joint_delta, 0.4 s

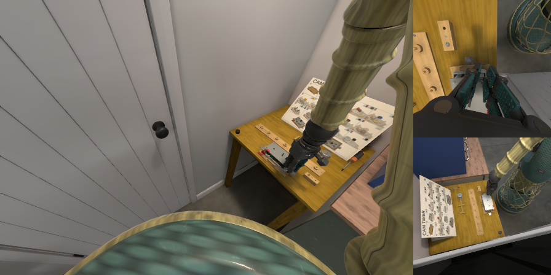R joints 148 -9 -17 132 43 -25 109, 538 -307 871, 0 -1 -100, -36 93 -1, 15. Torso joints 564. Camera 130 14 1413, 69 12 -72, 17 -98 0

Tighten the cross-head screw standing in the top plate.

R518585538489281541187500
